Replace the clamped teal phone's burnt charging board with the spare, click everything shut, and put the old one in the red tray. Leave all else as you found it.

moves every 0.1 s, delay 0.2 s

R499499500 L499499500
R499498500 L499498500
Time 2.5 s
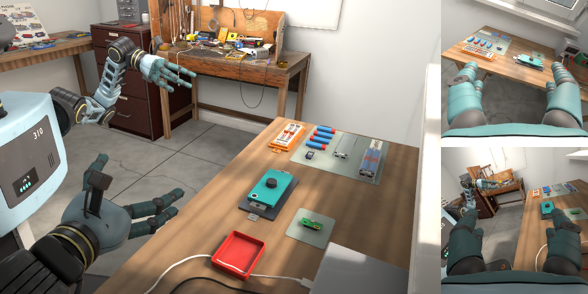C529 R469573351528511595591528470112t519434631i519566631m481566631r481434631e396617295 L473574484587533463469478408112t519566631i519434631m481434631r481566631e388617531

R499494500e500495500 L499494500e500494500
R499488500e500488500 L499488500e500489500
R499481500e500481500 L499481500e499482500
R499475500e500476500 L499476500e500476500
R499470500e502472500 L499470500e502471501
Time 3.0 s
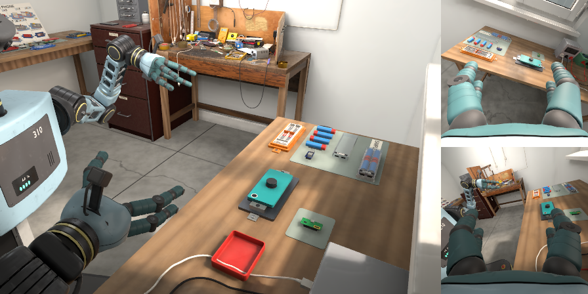C529 R469570351528511595591528470112t519434631i519566631m481566631r481434631e396614295 L473571484587533463469478408112t519566631i519434631m481434631r481566631e388614531

R499468500e502471500 L499468500e503469502
R499470500e502473500 L499470500e502471501
R499473500e501474500 L499472500e500473501
R499474500e500475500 L499473500e500474500
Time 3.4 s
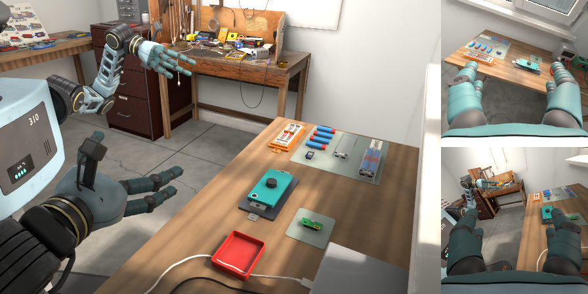C529 R469560351528511595591528470112t519434631i519566631m481566631r481434631e397604294 L473561484587533463469478408112t519566631i519434631m481434631r481566631e389603532

R498473500e500474500 L499473500e500474500
R498473500e500474500 L499473500e500474500
R499473500e500474500 L499473500e500473500
R499474500e500474500 L498474500e499474500
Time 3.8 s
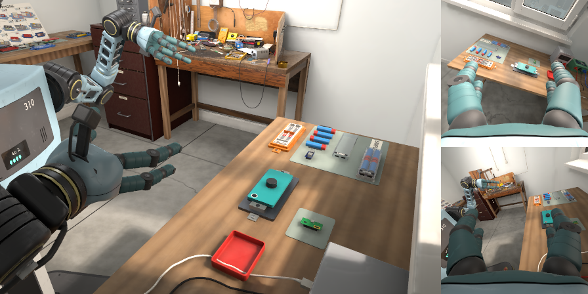C529 R469552351528511595591528470112t519434631i519566631m481566631r481434631e397597295 L473553484587533463469478408112t519566631i519434631m481434631r481566631e389597532

R499474500e500474500 L498474500e499475500
R499474500e500474500 L499474500e500475500
R499474500e500475500 L499474500e500475500
R499475500e500475500 L499475500e499475500
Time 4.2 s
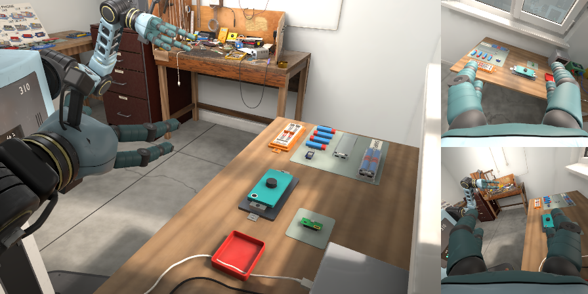C529 R469542351528511595591528470112t519434631i519566631m481566631r481434631e397586294 L473543484587533463469478408112t519566631i519434631m481434631r481566631e389585532

R499475500e500475500 L499475500e499475500
R499474500e500475500 L499474500e500474500
R499473500e501474500 L499473500e500474500
R499474500e500475500 L499474500e500475500
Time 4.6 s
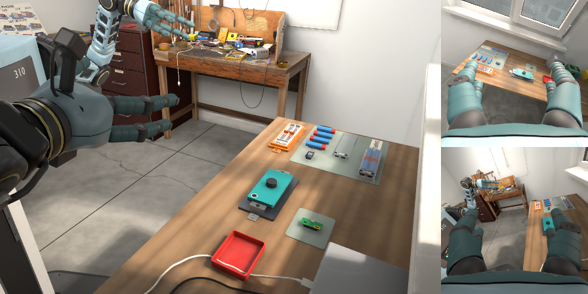C529 R469534351528511595591528470112t519434631i519566631m481566631r481434631e397579294 L473535484587533463469478408112t519566631i519434631m481434631r481566631e389579532

R498478500e499477500 L499478500e498478499
R498483500e497481501 L498483500e496483497
Re498487501 L498489500
R499495500
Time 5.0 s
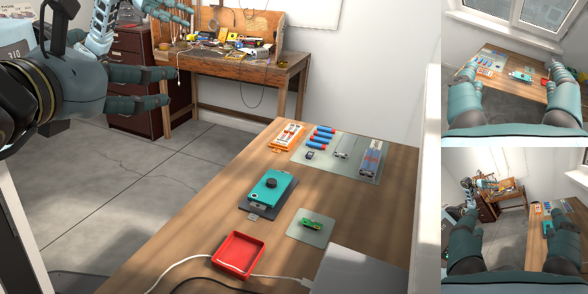C529 R469526351528511595591528470112t519434631i519566631m481566631r481434631e397571294 L473526484587533463469478408112t519566631i519434631m481434631r481566631e389570532

hold
hold
hold
L499499500
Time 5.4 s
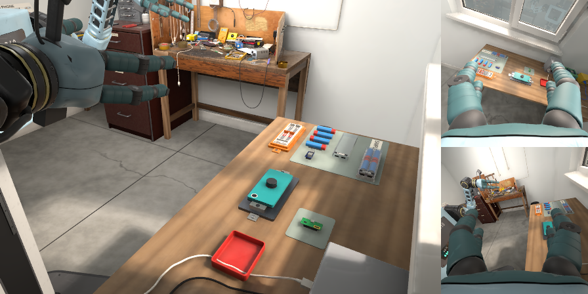C529 R469523351528511595591528470112t519434631i519566631m481566631r481434631e396567295 L473524484587533463469478408112t519566631i519434631m481434631r481566631e388567531

hold
B502501496
B507505484
B513510468
B519515453
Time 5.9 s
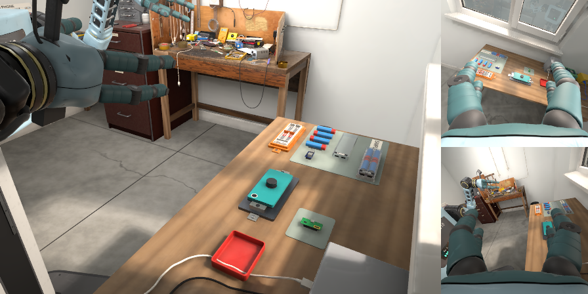C529 R468523350529511595591528469112t519434631i519566631m481566631r481434631e396567295 L474523484587533462468478408112t519566631i519434631m481434631r481566631e389567531

B525518442
B529521435
B530522430
B530521430
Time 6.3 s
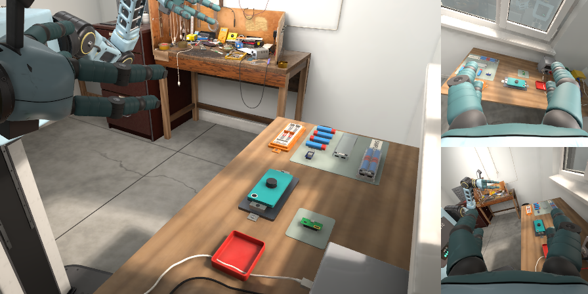C529 R468523339545511589584528454112t519434631i519566631m481566631r481434631e387567297 L496524469579533447452478415112t519566631i519434631m481434631r481566631e422567530

B529520434
R497499499 B525518441
B520515452
B514511466
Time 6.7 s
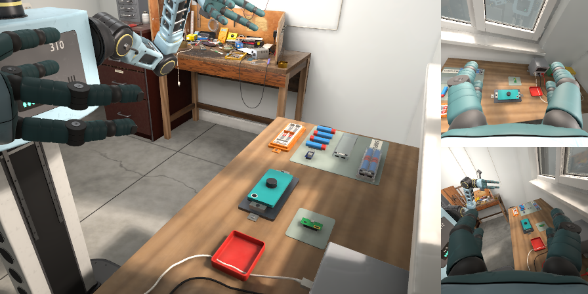C529 R466523326561511578573528438112t519434631i519566631m481566631r481434631e377567301 L519524448566533433436478426112t519566631i519434631m481434631r481566631e458567523

B508506481
hold
hold
hold
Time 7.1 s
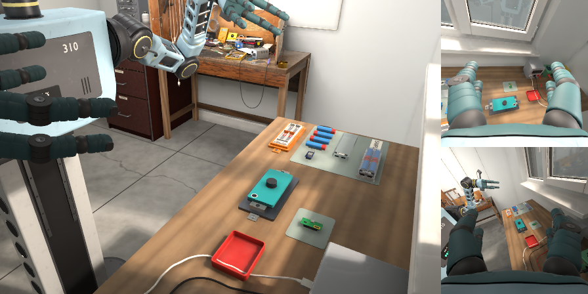C529 R464523322567512574569528433112t519434631i519566631m481566631r481434631e373567302 L526524440562533428432478431112t519566631i519434631m481434631r481566631e469567519

hold
hold
hold
hold
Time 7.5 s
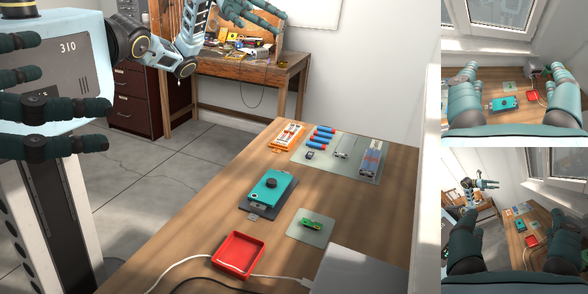C529 R463523322566511574569528434112t519434631i519566631m481566631r481434631e374567302 L525524440562533429432478430112t519566631i519434631m481434631r481566631e469567519

hold
hold
hold
hold
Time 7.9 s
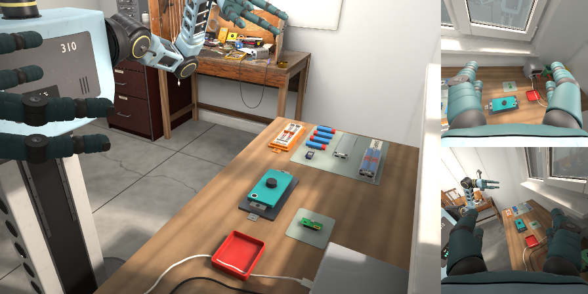C529 R463523322566511574569528433112t519434631i519566631m481566631r481434631e374567302 L525524440562533429432478430112t519566631i519434631m481434631r481566631e469567519

L500501499
L501503497502502500500
L503508493504504499500e506501496
L506513489507506498500e510502494
L509518484510507498500e515502492
L510524479513509497500e517501490
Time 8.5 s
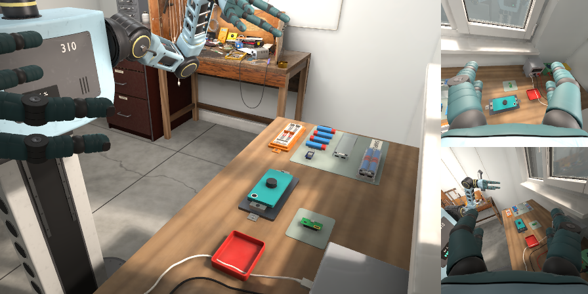C529 R463523322566511574569528433112t519434631i519566631m481566631r481434631e374567302 L526526438560535428430480432112t519566631i519434631m481434631r481566631e470567519

L510529474515512496500e519500488
L510535470518514495500e521500487
L509540467521516494500e523498486
L508546466524518493500e524496484
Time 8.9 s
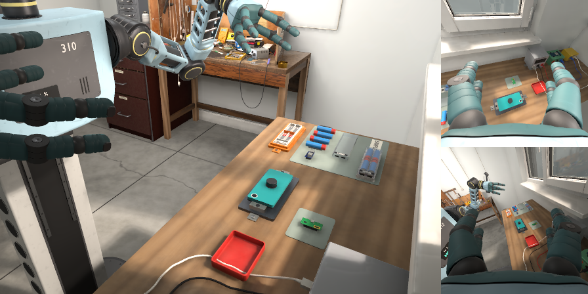C529 R463523322566511574569528433112t519434631i519566631m481566631r481434631e374567302 L530536429552545427420495440112t519566631i519434631m481434631r481566631e477568514

L506550467526520492500e523494484
L504555469528521492500e522493485
L502558474530522491500e521491486
L501560480531522490500e520489486
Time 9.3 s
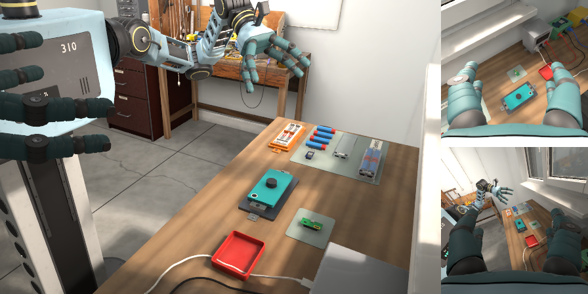C529 R463523322566511574569528433112t519434631i519566631m481566631r481434631e374567302 L533551418542560432410516458112t519566631i519434631m481434631r481566631e483567510

L501560487532523490500e518489488
L501559494531522491500e516488489
L501556501531521492500e514489491
L502552508529520493500e512488492
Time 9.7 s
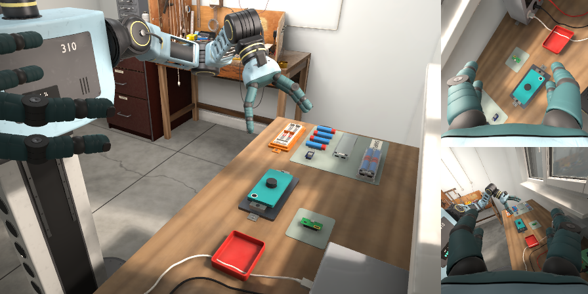C529 R463523322566511574569528433112t519434631i519566631m481566631r481434631e373567302 L533572411534578448407536493112t519566631i519434631m481434631r481566631e490563505

L502547513527518494500e510489494
L503541516524516495500e508489495
L503534517521513496500e506492496
L502527516517511497500e504494497
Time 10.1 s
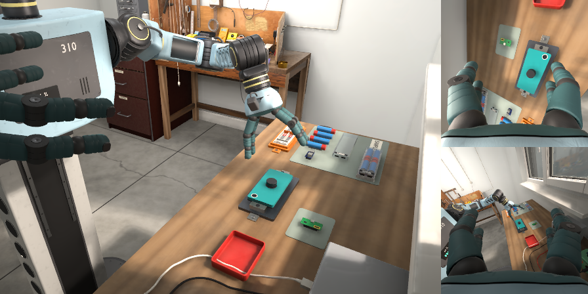C529 R463523321566511574569528433112t519434631i519566631m481566631r481434631e373567302 L534593415532591472414540531112t519566631i519434631m481434631r481566631e495558502

L501520513513508498500e503497497
L500512509508505499500e502498498
L500506505
hold
